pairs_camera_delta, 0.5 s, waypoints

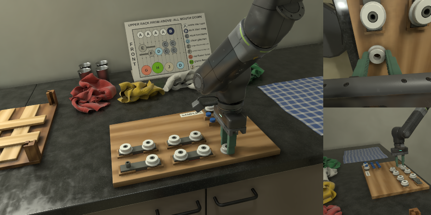R 191 111 773, 8 88 47, -20 -45 87, 32. Base. Camera 1375, -8 -88 -48

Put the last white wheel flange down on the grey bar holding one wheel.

position x=-50 y=-40 z=-33 rotation rx=-0.1 ry=+0.0 rz=+0.0 grip=-10 | base forward=+0 left=+0 turn_left=+0.0
